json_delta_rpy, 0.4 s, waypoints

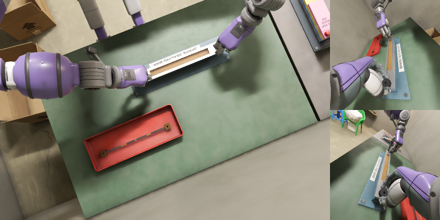R 443 -15 67, 1 -1 -100, 19 98 -1, 20, tips 15 29 124, 24 64 125, 6 63 125, -10 43 56. L 443 306 67, -1 0 -100, -42 91 0, 19, tips 15 -29 124, 24 -64 125, 6 -63 125, -10 -42 56. Base. Camera 649 -2 933, -8 4 -100, 38 92 1

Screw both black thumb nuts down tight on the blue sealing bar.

{"right": {"position": {"x": -0.1, "y": 1.6, "z": 0.9}, "rotation": {"roll": 0.1, "pitch": 0.0, "yaw": -29.6}, "grip": 0.06, "thumb": {"thumb_x": 2.1, "thumb_y": 19.9, "thumb_z": -5.9}, "index": {"index_x": -1.4, "index_y": -8.5, "index_z": -2.2}, "middle": {"middle_x": -0.1, "middle_y": -7.6, "middle_z": -2.9}, "ring": {"ring_x": 0.0, "ring_y": -0.3, "ring_z": -0.3}}, "left": {"position": {"x": 0.0, "y": 0.0, "z": 0.8}, "rotation": {"roll": -0.3, "pitch": 0.0, "yaw": -29.6}, "grip": 0.05, "thumb": {"thumb_x": -1.1, "thumb_y": -11.0, "thumb_z": -3.0}, "index": {"index_x": -1.0, "index_y": 7.0, "index_z": -2.0}, "middle": {"middle_x": 0.0, "middle_y": 5.0, "middle_z": -2.0}, "ring": {"ring_x": 0.0, "ring_y": 0.0, "ring_z": -0.1}}, "base": {"forward": 0.0, "left": 0.1, "turn_left": 0.0}}
